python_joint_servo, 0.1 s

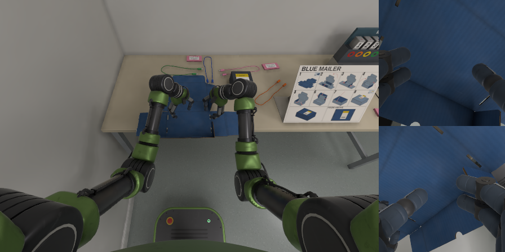R joints -2 18 103 37 -85 150, 596 -102 915, 0 23 -97, -71 -68 -16, 30, tips 0 -24 145, 12 23 146, -12 23 147. L joints -13 24 93 30 -86 138, 615 38 895, 1 -3 -100, 49 -87 3, 64, tips 0 41 146, 12 -40 147, -12 -40 147. Torso joints 585. Base. Head 0 58. Camera 103 0 1576, 53 0 -85, 0 -100 0
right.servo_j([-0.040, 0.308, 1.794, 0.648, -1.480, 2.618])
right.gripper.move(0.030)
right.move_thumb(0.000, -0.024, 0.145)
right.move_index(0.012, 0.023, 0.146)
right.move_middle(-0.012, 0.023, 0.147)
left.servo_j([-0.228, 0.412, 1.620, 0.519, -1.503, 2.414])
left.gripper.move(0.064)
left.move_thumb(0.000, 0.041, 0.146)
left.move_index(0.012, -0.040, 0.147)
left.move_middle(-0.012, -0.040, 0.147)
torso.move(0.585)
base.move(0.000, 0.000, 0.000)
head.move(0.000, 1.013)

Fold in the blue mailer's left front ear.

right.servo_j([-0.027, 0.331, 1.808, 0.637, -1.508, 2.636])
right.move_thumb(0.000, -0.023, 0.145)
left.servo_j([-0.172, 0.362, 1.757, 0.534, -1.552, 2.460])
left.gripper.move(0.076)
left.move_thumb(0.000, 0.048, 0.145)
left.move_index(0.012, -0.047, 0.146)
left.move_middle(-0.012, -0.047, 0.146)
